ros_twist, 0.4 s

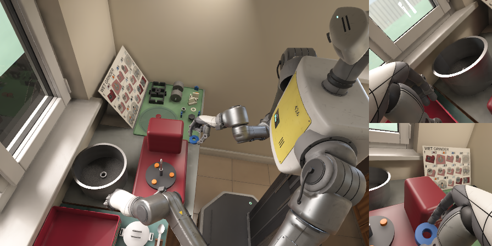R 396 -112 240, 29 30 -91, 74 -68 1, 23, tips 14 23 134, 16 76 135, 7 49 68, -11 47 60. L 633 222 202, 17 -6 -98, -93 34 -18, 31, tips 15 -27 134, 25 -74 135, 7 -74 136, -11 -74 132. Base. Camera 433 550 1101, 2 -65 -76, -99 -12 8

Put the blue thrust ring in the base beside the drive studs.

right_twist: {linear: {x: 0.166, y: 0.203, z: 0.037}, angular: {x: 0.00, y: -0.01, z: 0.43}}
right_gripper: {position: 0.008}
right_thumb: {thumb_x: 0.000, thumb_y: 0.000, thumb_z: 0.000}
right_index: {index_x: 0.000, index_y: 0.000, index_z: 0.000}
right_middle: {middle_x: 0.000, middle_y: 0.000, middle_z: 0.000}
right_ring: {ring_x: 0.000, ring_y: 0.000, ring_z: 0.000}
left_twist: {linear: {x: 0.000, y: 0.001, z: 0.000}, angular: {x: 0.00, y: 0.00, z: 0.00}}
left_gripper: {position: 0.030}
left_thumb: {thumb_x: 0.000, thumb_y: 0.000, thumb_z: 0.000}
left_index: {index_x: 0.000, index_y: 0.000, index_z: 0.000}
left_middle: {middle_x: 0.000, middle_y: 0.000, middle_z: 0.000}
left_ring: {ring_x: 0.000, ring_y: 0.000, ring_z: 0.000}
cmd_vel: {linear: {x: 0.000, y: 0.000}, angular: {z: 0.000}}
